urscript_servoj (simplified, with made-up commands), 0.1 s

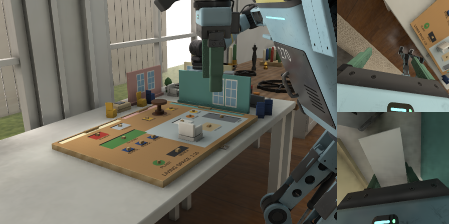R joints 120 92 -119 121 -104 68 -112, 332 -463 16, 0 0 -100, 60 80 0, 54. L joints 8 113 29 122 113 -86 40, 385 376 269, 0 1 -100, 0 -100 -1, 110. Torso joints 409. Base. Camera 458 977 393, 1 -95 -30, -100 0 -3
right: servoj([2.0862, 1.6100, -2.0814, 2.1095, -1.8161, 1.1846, -1.9499])
right: rq_move(130)
left: servoj([0.1421, 1.9716, 0.5006, 2.1274, 1.9678, -1.5017, 0.7043])
left: rq_move(0)
set_torso([0.409])
set_base([0.000, 0.000, 0.0000])

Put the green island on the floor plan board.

right: servoj([2.0916, 1.6157, -2.0716, 2.1171, -1.8104, 1.2000, -1.9510])
right: rq_move(145)
set_base([0.000, 0.000, -0.0002])
